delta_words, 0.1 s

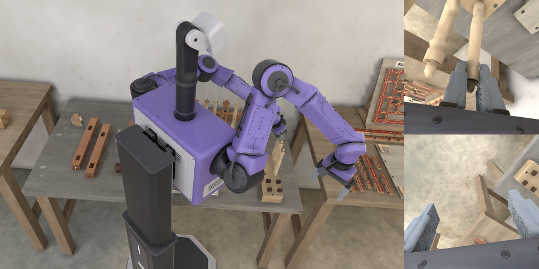R 496 886 688, 0 100 0, -68 0 73, 94. L 442 1063 1113, 42 88 22, -47 0 89, 17. Base. Camera 1276, 5 69 72, 100 -7 0

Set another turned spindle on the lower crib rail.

R right 0 L left 1 up 18 near 1 tipaway 0 close 17 B500500500
